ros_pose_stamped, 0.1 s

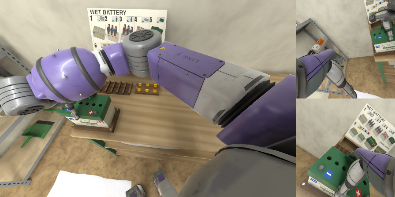R 466 100 998, 0 0 -100, 83 -55 0, 96, tips 15 -15 122, 21 109 122, 4 106 126, -12 105 122. L 331 398 1095, 0 0 -100, -100 0 0, 96, tips 15 12 123, 21 -106 124, 4 -106 125, -13 -107 122. Base. Head -27 53. Camera 121 -34 1371, 53 -28 -80, -46 -89 0
right_pose: {position: {x: 0.4657, y: 0.1002, z: 0.9981}, orientation: {x: -0.880, y: -0.474, z: 0.000, w: 0.000}}
right_gripper: {position: 0.0960}
right_thumb: {thumb_x: 0.0154, thumb_y: -0.0146, thumb_z: 0.1219}
right_index: {index_x: 0.0211, index_y: 0.1086, index_z: 0.1219}
right_middle: {middle_x: 0.0044, middle_y: 0.1058, middle_z: 0.1259}
right_ring: {ring_x: -0.0121, ring_y: 0.1054, ring_z: 0.1222}
left_pose: {position: {x: 0.3310, y: 0.3983, z: 1.0954}, orientation: {x: -0.707, y: 0.707, z: -0.001, w: 0.000}}
left_gripper: {position: 0.0960}
left_thumb: {thumb_x: 0.0151, thumb_y: 0.0120, thumb_z: 0.1231}
left_index: {index_x: 0.0211, index_y: -0.1057, index_z: 0.1242}
left_middle: {middle_x: 0.0040, middle_y: -0.1062, middle_z: 0.1253}
left_ring: {ring_x: -0.0125, ring_y: -0.1069, ring_z: 0.1215}
base: {forward: 0.0000, left: 0.0000, turn_left: 0.000}
head: {pan: -0.480, tilt: 0.931}

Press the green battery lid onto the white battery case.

right_pose: {position: {x: 0.4657, y: 0.1002, z: 0.9976}, orientation: {x: -0.876, y: -0.482, z: 0.000, w: 0.000}}
right_gripper: {position: 0.0913}
right_thumb: {thumb_x: 0.0124, thumb_y: 0.0025, thumb_z: 0.1254}
right_index: {index_x: 0.0210, index_y: 0.0993, index_z: 0.1249}
right_middle: {middle_x: 0.0044, middle_y: 0.0946, middle_z: 0.1270}
right_ring: {ring_x: -0.0121, ring_y: 0.0969, ring_z: 0.1237}
left_pose: {position: {x: 0.3309, y: 0.3982, z: 1.0953}, orientation: {x: -0.707, y: 0.707, z: -0.001, w: 0.000}}
head: {pan: -0.479, tilt: 0.930}
